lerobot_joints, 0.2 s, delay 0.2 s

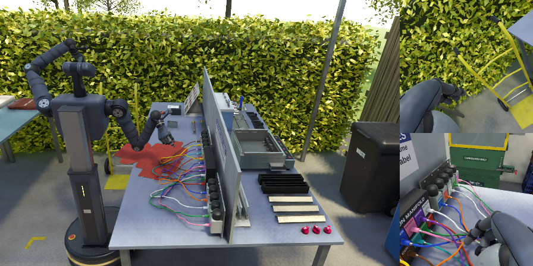R joints 12 12 93 144 -49 -105 62, -39 -578 244, -2 -58 -82, -100 3 0, 25, tips 15 19 124, 15 75 125, 6 43 74, -10 40 66, -21 40 59. L joints 129 33 -82 85 91 -99 52, 531 142 588, 0 0 -100, -100 0 0, 96, tips 15 12 123, 21 -106 124, 4 -106 125, -13 -107 122, -28 -104 102. Torso joints 760. Base. Camera -1543 -631 1081, 89 -7 -45, -6 -100 4
{"right_j1.pos": 12.5, "right_j2.pos": 11.9, "right_j3.pos": 92.6, "right_j4.pos": 144.0, "right_j5.pos": -48.9, "right_j6.pos": -105.1, "right_j7.pos": 61.8, "right_grip.pos": 26, "right_thumb_x.pos": 14.8, "right_thumb_y.pos": 19.3, "right_thumb_z.pos": 124.4, "right_index_x.pos": 15.2, "right_index_y.pos": 74.5, "right_index_z.pos": 125.1, "right_middle_x.pos": 6.5, "right_middle_y.pos": 43.4, "right_middle_z.pos": 74.1, "right_ring_x.pos": -10.1, "right_ring_y.pos": 40.1, "right_ring_z.pos": 65.8, "right_little_x.pos": -21.1, "right_little_y.pos": 39.6, "right_little_z.pos": 59.5, "left_j1.pos": 128.6, "left_j2.pos": 32.8, "left_j3.pos": -81.9, "left_j4.pos": 84.8, "left_j5.pos": 90.6, "left_j6.pos": -99.0, "left_j7.pos": 52.1, "left_grip.pos": 100, "left_thumb_x.pos": 15.1, "left_thumb_y.pos": 12.0, "left_thumb_z.pos": 123.1, "left_index_x.pos": 21.1, "left_index_y.pos": -105.7, "left_index_z.pos": 124.2, "left_middle_x.pos": 4.0, "left_middle_y.pos": -106.2, "left_middle_z.pos": 125.3, "left_ring_x.pos": -12.5, "left_ring_y.pos": -106.9, "left_ring_z.pos": 121.5, "left_little_x.pos": -28.1, "left_little_y.pos": -104.4, "left_little_z.pos": 102.2, "t1.pos": 759.6, "forward.pos": 0.0, "left.pos": 0.0, "turn_left.pos": 0.0}

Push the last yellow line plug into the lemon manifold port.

{"done": true}
